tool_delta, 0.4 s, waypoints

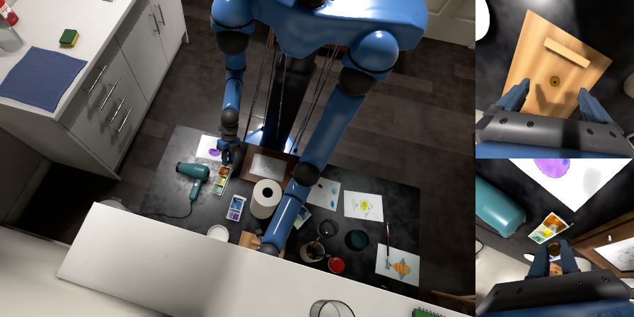R -28 1153 492, -5 85 -53, 81 34 47, 24. L 114 1181 72, 0 100 0, 100 0 1, 94. Base. Camera 1244, 1 91 40, 100 -2 0

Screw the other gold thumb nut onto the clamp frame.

R500500500500500500476 L500501527500500500460 B500500500
